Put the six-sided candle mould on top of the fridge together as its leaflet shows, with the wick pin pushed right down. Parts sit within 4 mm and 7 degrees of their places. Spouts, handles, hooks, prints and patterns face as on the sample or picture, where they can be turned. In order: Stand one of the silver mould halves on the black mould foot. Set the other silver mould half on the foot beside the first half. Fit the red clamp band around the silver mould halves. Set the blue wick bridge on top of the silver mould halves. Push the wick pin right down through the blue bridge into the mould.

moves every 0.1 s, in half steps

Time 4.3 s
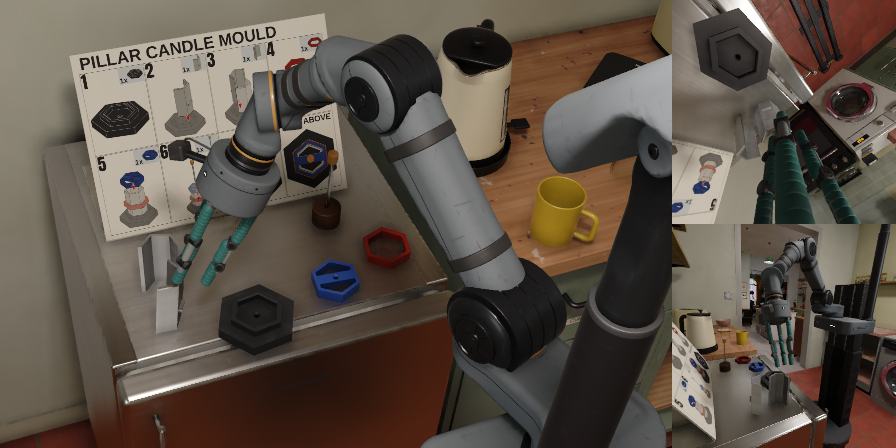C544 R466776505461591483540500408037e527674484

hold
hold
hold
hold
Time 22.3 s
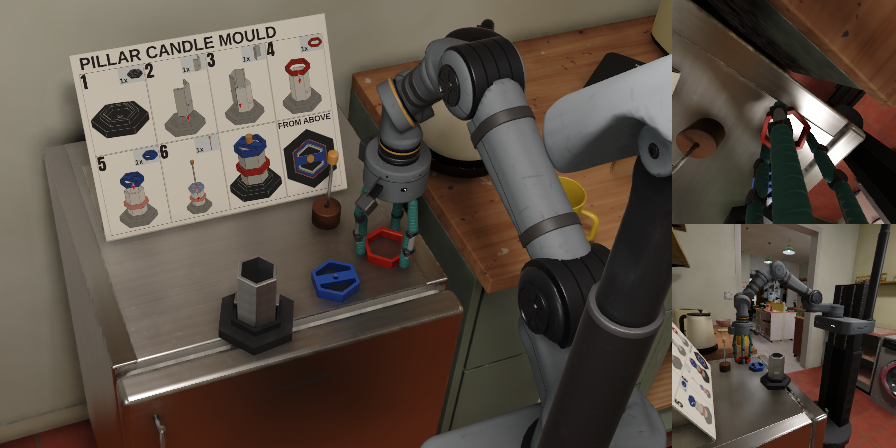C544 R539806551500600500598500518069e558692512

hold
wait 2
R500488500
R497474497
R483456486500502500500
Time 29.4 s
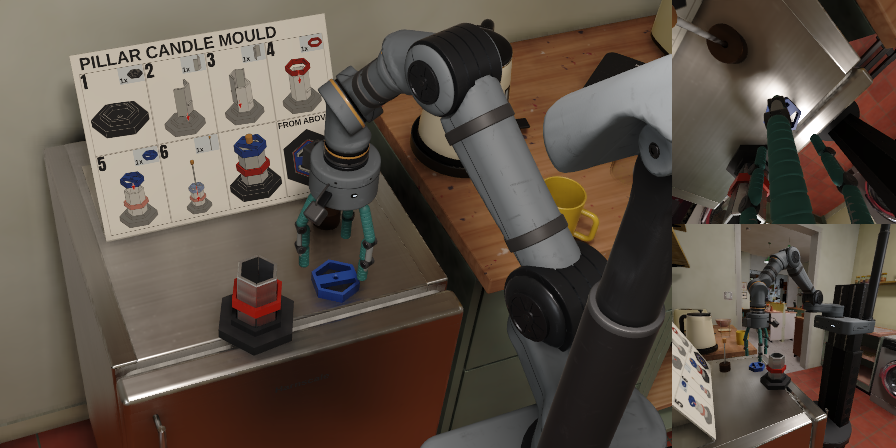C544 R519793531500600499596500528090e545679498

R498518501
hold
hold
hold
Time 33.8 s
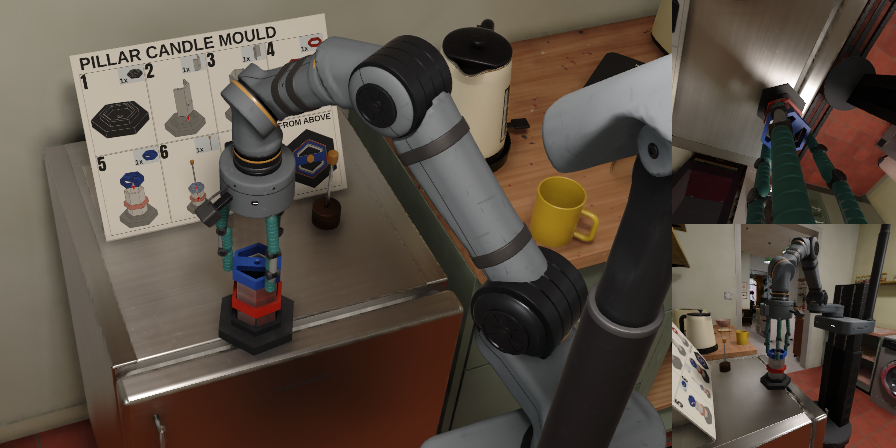C544 R489777510500600501600500500067e529672480

R500508500
R502506499
hold
hold
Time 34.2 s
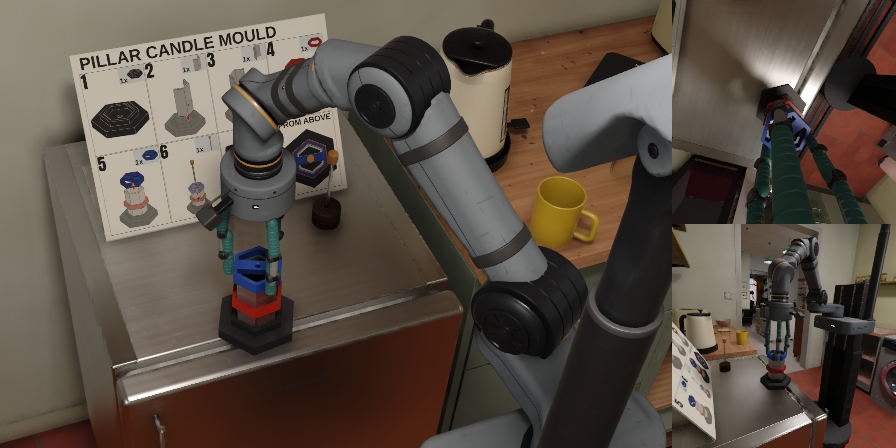C544 R489779510500600501600500500067e529673480

hold
R498502501500500500513
hold
hold
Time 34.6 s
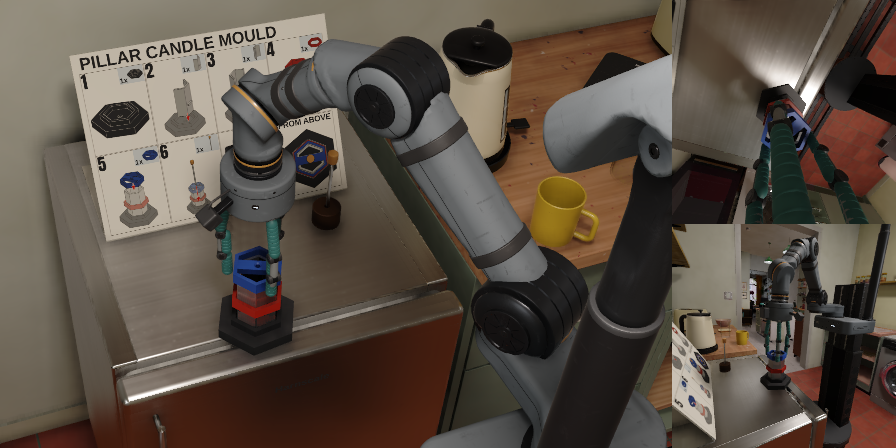C544 R489779510500600501600500500071e529673480

hold
hold
hold
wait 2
R500482500
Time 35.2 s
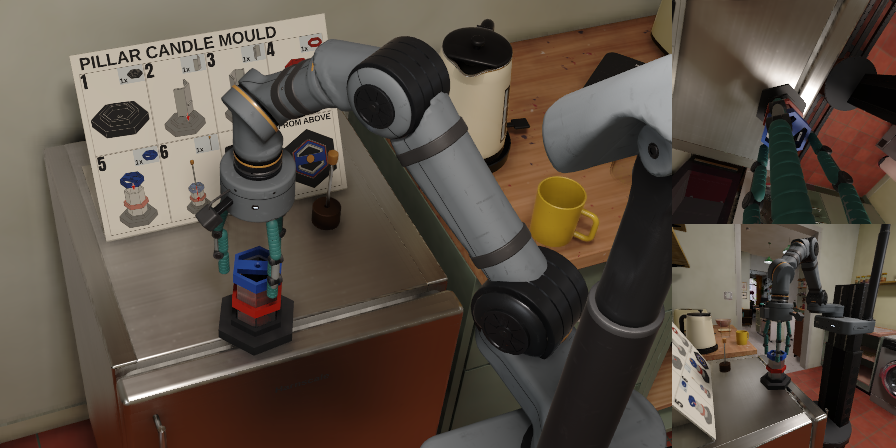C544 R489779510500600501600500500080e529673480

R502464504500500500461
R511454519501500502500
R523454542503500503500
R536458570503500503500
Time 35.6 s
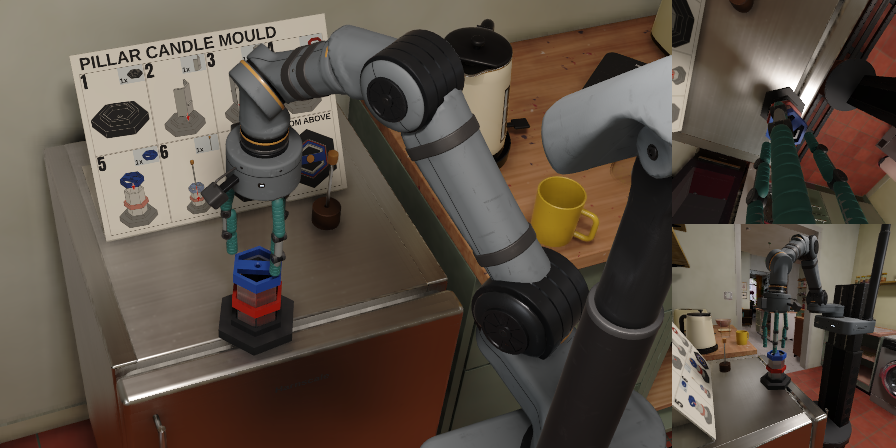C544 R491770514499600502600501500064e533670480

R542466584503500503500
R545474591503500503500
R545478591505498502500
R546480593505500502500
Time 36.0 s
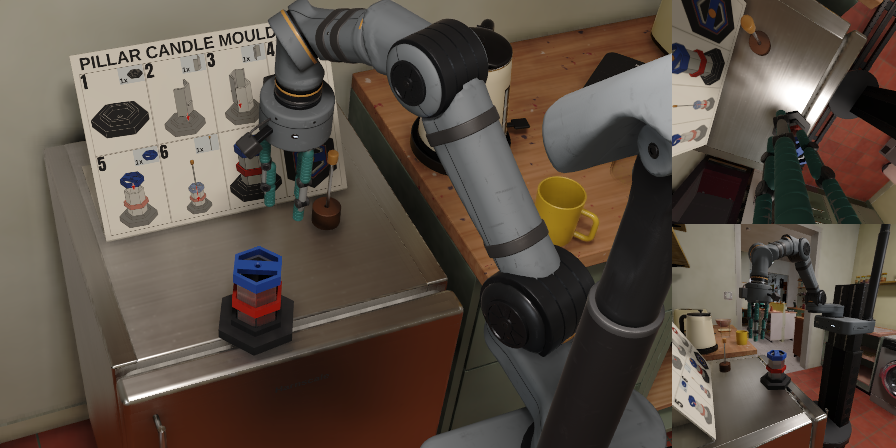C544 R500763533497600505600503500041e540671488

R546484593506500504500
R547488595
R544490594506500504500
R542498589
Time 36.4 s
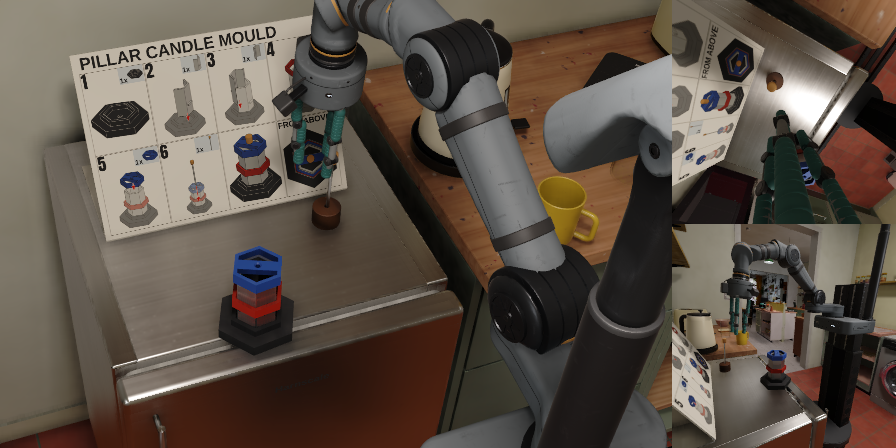C544 R509761551495600507600505501041e546678499

R537504578505500502500
R525510555505500502500
R512514532
R504510514
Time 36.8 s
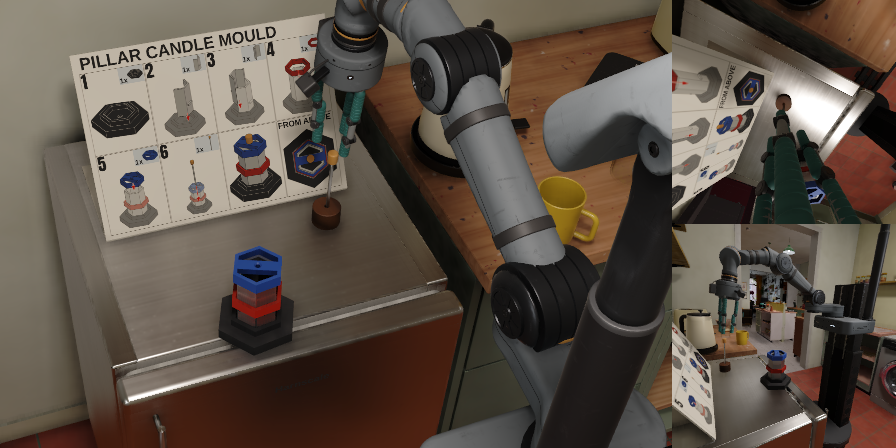C544 R516762566493599510600507501041e548686507

hold
hold
hold
R498516501497500499500
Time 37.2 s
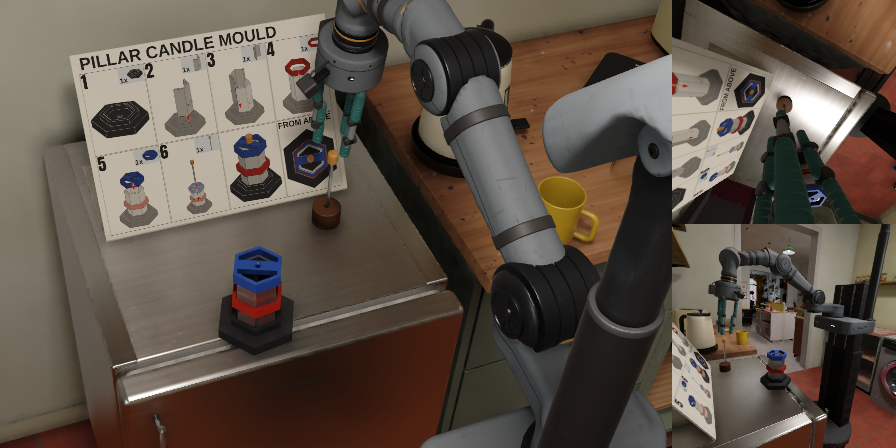C544 R516763567493599511600507501041e548686507

R499532503492500497500
R497542503489500496500
R497542503491500495460
R498532501494500496500
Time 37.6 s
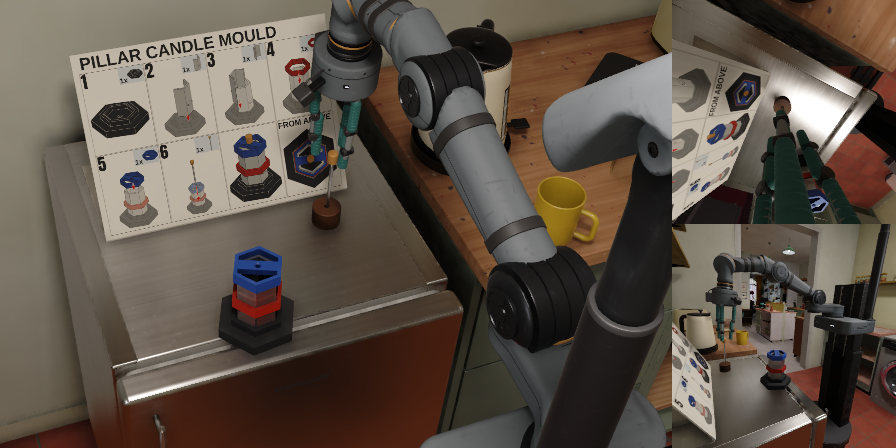C544 R515771567496600504600504501041e545697511

R498518501
hold
R500502500500500500500
hold
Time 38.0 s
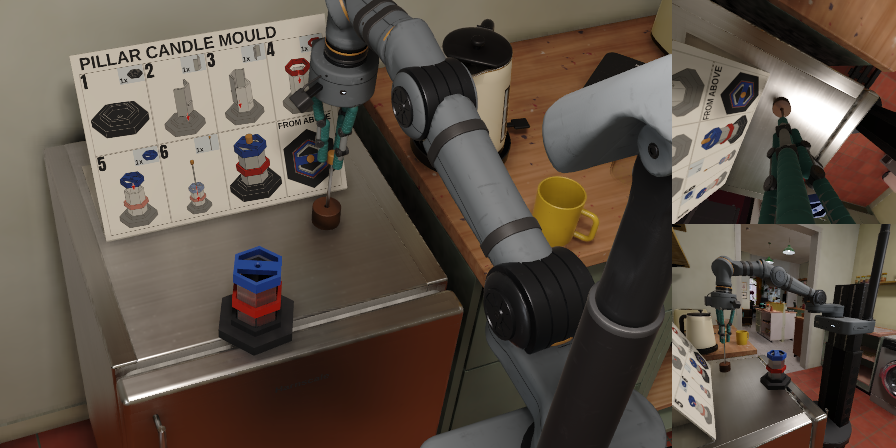C544 R515773567496600503600504500017e544701512

hold
hold
R502488499
R503474497501500502500
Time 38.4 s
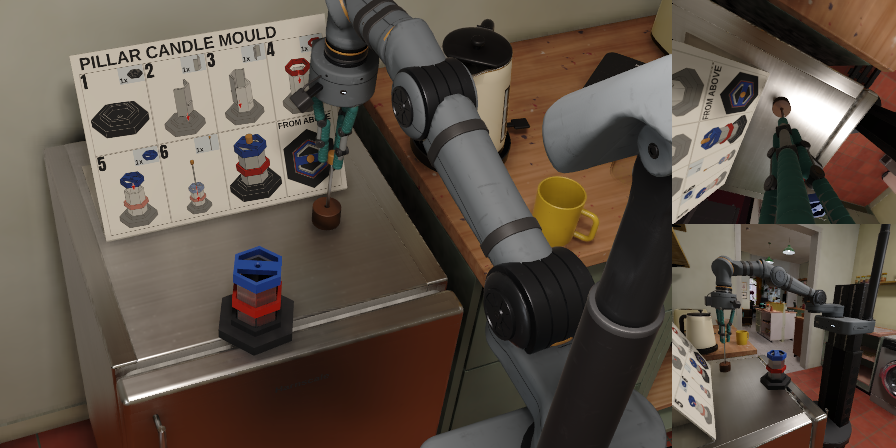C544 R515772567496600503600504501015e544700512

R504460494503500503500
R504448489
R495430474
R482420455499500498500
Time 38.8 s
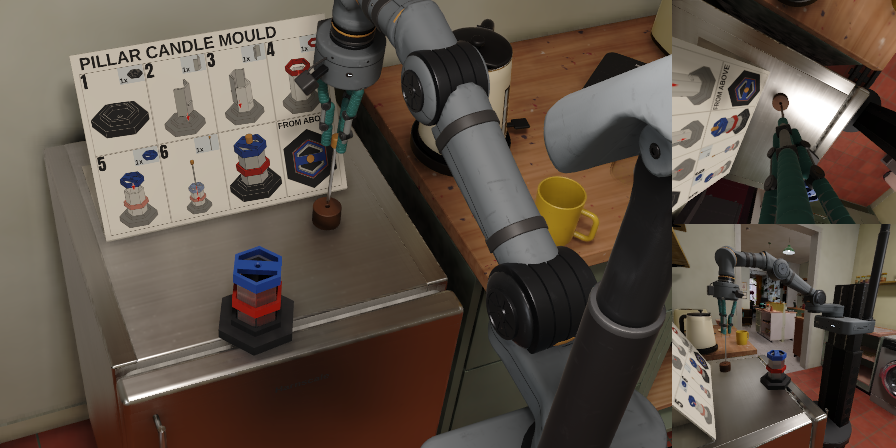C544 R516761565495600505600505500015e546691509

R469426435498500496500
R461438419
R457450410497500497500
R457458408496500495500
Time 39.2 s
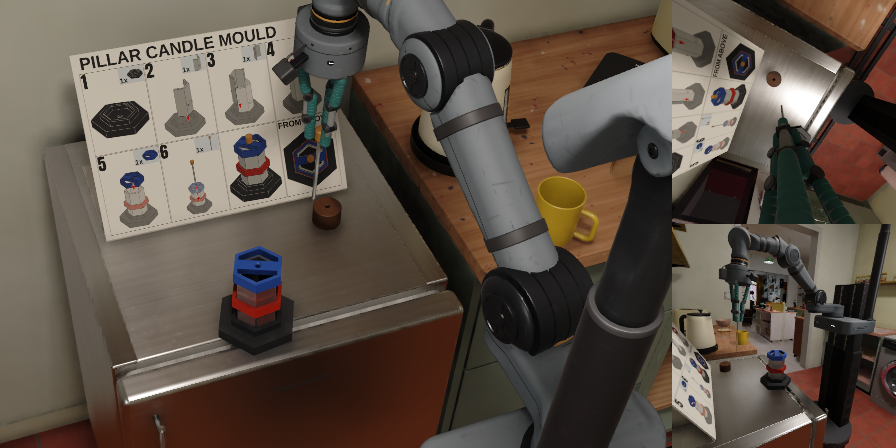C544 R508747549496600505600504500015e543676496

R452466408
R451470406497500497500
R450474404495500498500
R453478405e483478453
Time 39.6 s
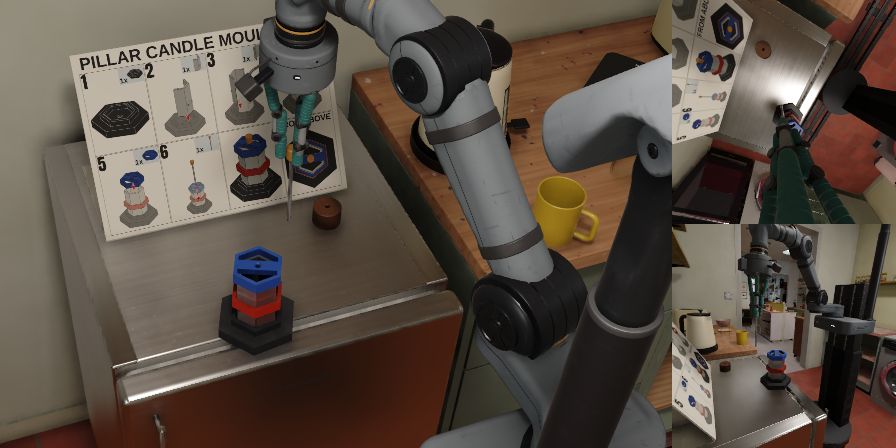C544 R500741531498600503600502500015e539667483

R453486409497500497500
R460494419
R469504441497500499500
R483512466
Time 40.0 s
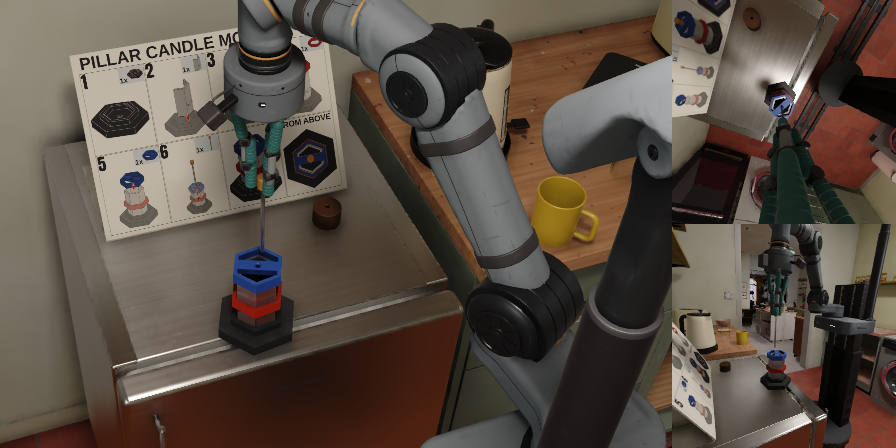C544 R490738511500600501600500500015e536664474

R492510488
hold
hold
hold
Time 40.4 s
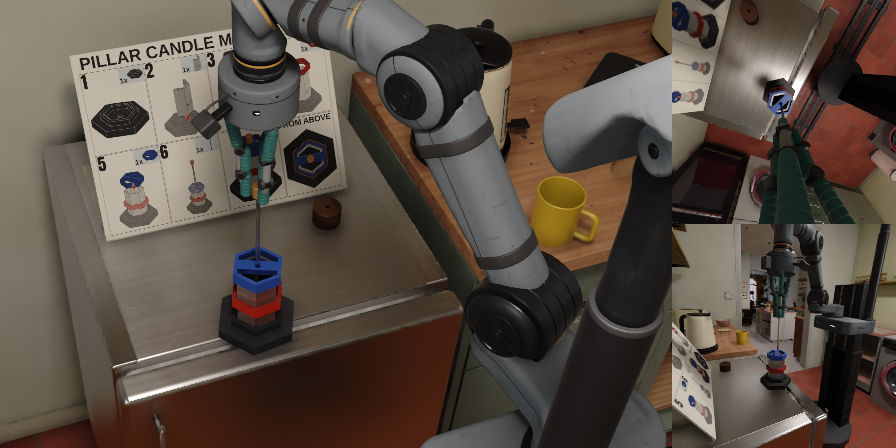C544 R489740509500600501600500500015e536664473

R502506499
R503514501503500501500
R501518502
R500518500
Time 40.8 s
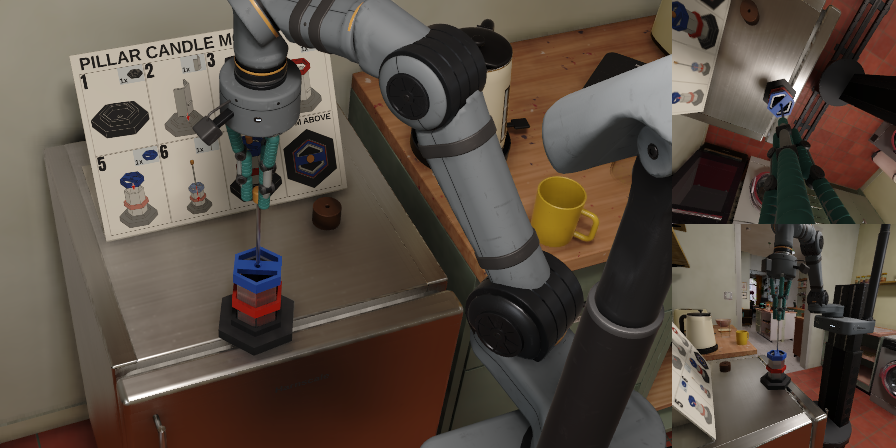C544 R489742509499600502600501500015e537664473

R500530500
R500542500
R500558500
R500570500
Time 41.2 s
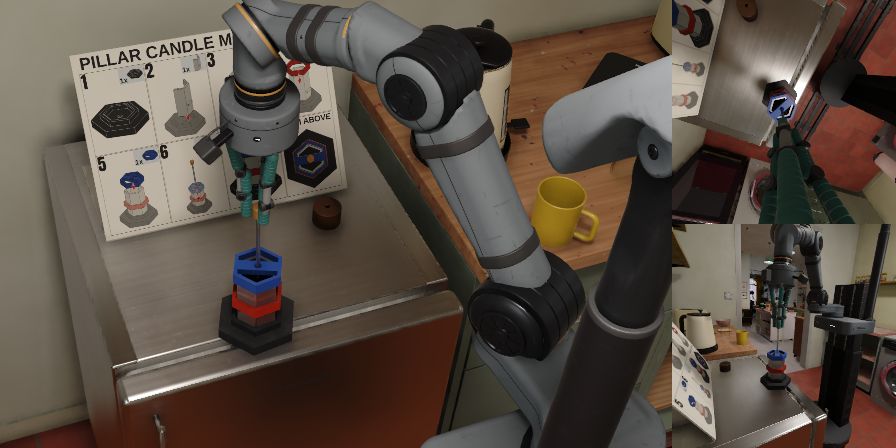C544 R489749510500600502600500500015e536665474

R500576500
R500572500
R500558500
R500544500501500502500
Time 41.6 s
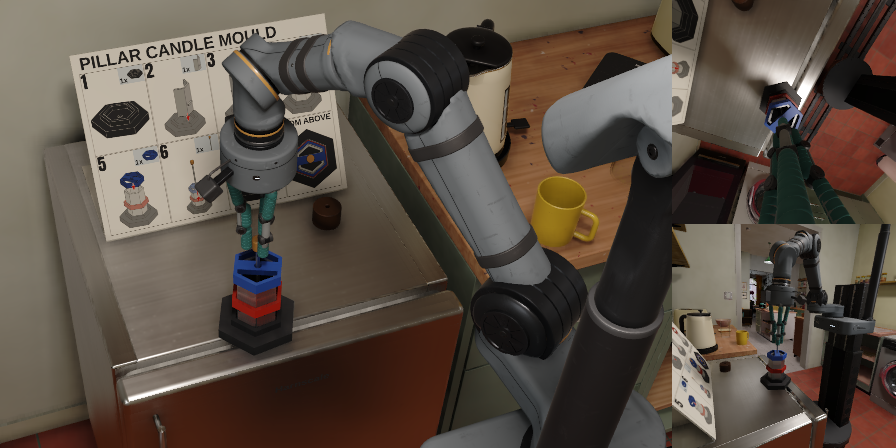C544 R489767510500600502600500500015e533668477

R500532500
R502522499
R500518500
R500516500
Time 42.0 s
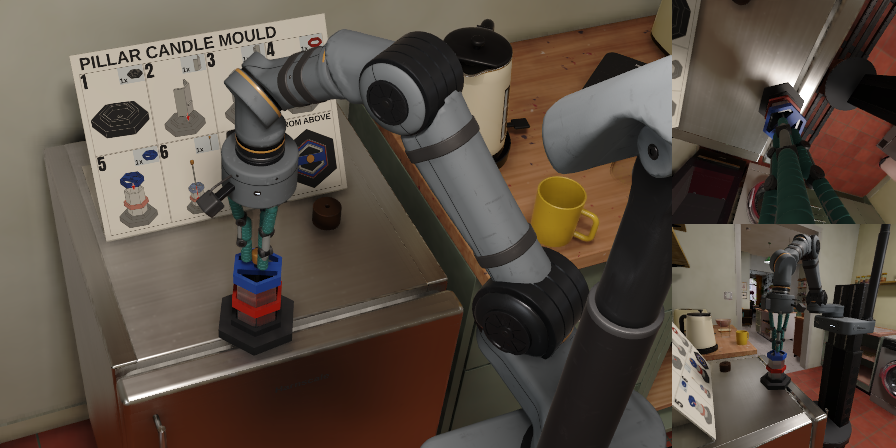C544 R489772510499600502600501500015e532670478

R500520500
R500524500
R501524502
hold
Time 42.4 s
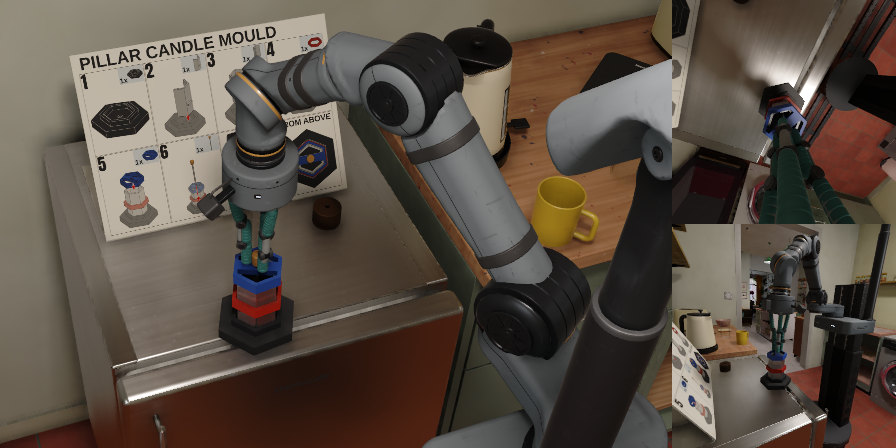C544 R489773509499600502600501500015e531670478

hold
hold
R500508500499500498510
R500502500499500498509
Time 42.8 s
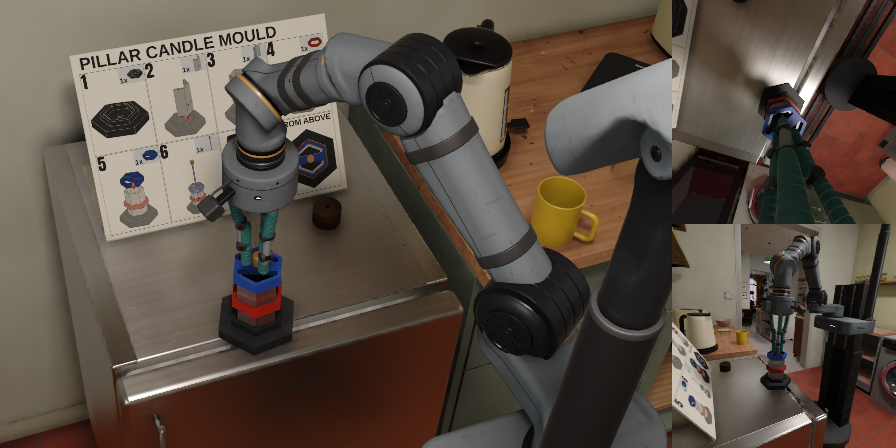C544 R489774509499600502600501500020e531670478

R499498503
R500492500
R502484499
R500476500
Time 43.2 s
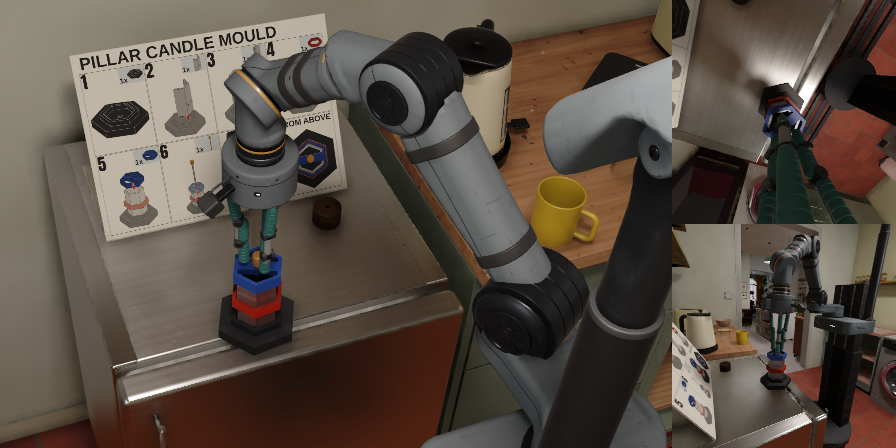C544 R489771510499600502600501500025e532670478

R499476503
R500484500
R500492500
hold
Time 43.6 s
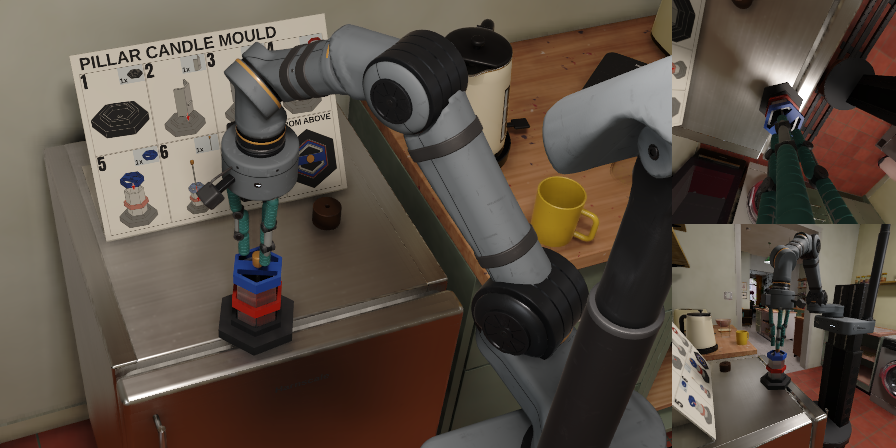C544 R489768510499600502600501500025e533669477

hold
R500500500500500500475
hold
hold
